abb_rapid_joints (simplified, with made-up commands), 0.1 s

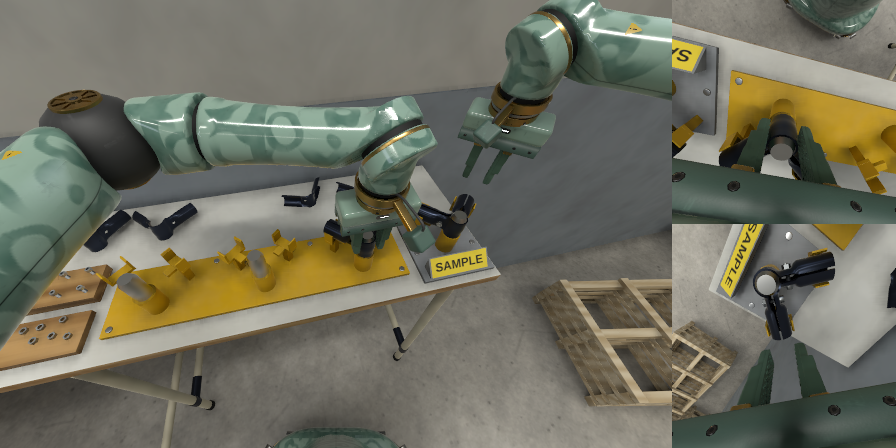R joints 117 46 -102 98 -120 106 -132, 543 -260 154, 11 -7 -99, 52 85 0, 25. L joints 102 3 -92 96 -128 109 -109, 431 -55 90, 7 2 -100, -23 97 0, 32. Torso joints 272. Base. Head 0 50. Camera 171 0 452, 64 0 -77, 0 -100 0
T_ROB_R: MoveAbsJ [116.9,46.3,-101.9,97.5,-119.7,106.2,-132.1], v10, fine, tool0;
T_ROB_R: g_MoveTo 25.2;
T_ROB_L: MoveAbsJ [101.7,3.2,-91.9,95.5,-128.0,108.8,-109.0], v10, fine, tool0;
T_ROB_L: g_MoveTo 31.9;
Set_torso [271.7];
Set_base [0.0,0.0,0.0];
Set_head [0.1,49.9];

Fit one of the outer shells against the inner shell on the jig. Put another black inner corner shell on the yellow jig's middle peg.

T_ROB_L: MoveAbsJ [101.6,3.1,-91.9,95.6,-128.0,108.8,-109.0], v10, fine, tool0;
T_ROB_L: g_MoveTo 49.9;
